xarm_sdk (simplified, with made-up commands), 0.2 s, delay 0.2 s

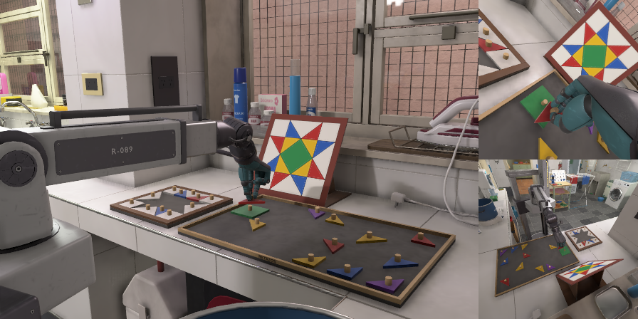R 697 -153 939, 1 0 -100, 100 -1 1, 6, tips 15 37 122, 24 58 122, 6 57 123, -8 30 71, -18 31 64. Base. Camera -388 -659 1307, 87 44 -21, 44 -90 -3
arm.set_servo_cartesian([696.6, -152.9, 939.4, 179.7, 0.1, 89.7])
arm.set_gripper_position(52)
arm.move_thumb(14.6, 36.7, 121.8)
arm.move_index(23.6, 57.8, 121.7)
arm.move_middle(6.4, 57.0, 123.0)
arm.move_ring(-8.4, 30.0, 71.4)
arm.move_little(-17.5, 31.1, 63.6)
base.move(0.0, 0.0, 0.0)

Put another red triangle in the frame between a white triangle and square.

arm.set_servo_cartesian([680.0, -50.9, 939.5, 179.8, 0.1, 88.7])
arm.set_gripper_position(0)
arm.move_thumb(15.0, 41.3, 120.2)
arm.move_index(23.1, 55.3, 121.0)
arm.move_middle(6.3, 54.7, 122.2)
arm.move_ring(-8.6, 30.0, 70.2)
arm.move_little(-16.9, 31.3, 64.1)
